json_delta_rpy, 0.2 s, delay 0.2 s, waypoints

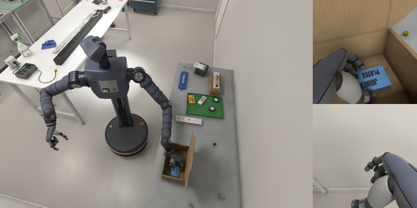R 469 -331 1052, 37 53 -77, 82 -57 0, 47, tips 15 4 124, 15 89 126, 6 43 75, -10 40 66, -21 39 60. L 669 432 868, 53 -18 -83, -33 -95 0, 30, tips 14 -16 124, 16 -77 126, 6 -45 62, -11 -43 56, -22 -42 51. Base. Camera 986 249 2126, -59 7 -81, 11 99 1

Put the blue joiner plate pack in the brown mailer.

{"right": {"position": {"x": 0.0, "y": -0.1, "z": 0.0}, "thumb": {"thumb_x": 0.1, "thumb_y": 0.0, "thumb_z": -0.4}, "index": {"index_x": 0.0, "index_y": 0.2, "index_z": 0.0}, "middle": {"middle_x": 0.0, "middle_y": 0.0, "middle_z": -0.7}, "ring": {"ring_x": -0.4, "ring_y": -0.2, "ring_z": 0.9}, "little": {"little_x": 0.2, "little_y": -0.9, "little_z": 0.5}}, "left": {"position": {"x": -0.5, "y": 0.1, "z": -0.5}, "rotation": {"roll": 0.0, "pitch": 0.1, "yaw": 0.1}, "grip": 0.16, "thumb": {"thumb_x": 0.2, "thumb_y": -4.5, "thumb_z": -0.5}, "index": {"index_x": 0.0, "index_y": 4.5, "index_z": 0.0}, "middle": {"middle_x": 0.1, "middle_y": 0.7, "middle_z": 0.8}, "ring": {"ring_x": -0.2, "ring_y": -0.2, "ring_z": -0.3}, "little": {"little_x": 0.7, "little_y": 0.8, "little_z": 0.6}}, "base": {"forward": 0.2, "left": 0.0, "turn_left": 0.0}}
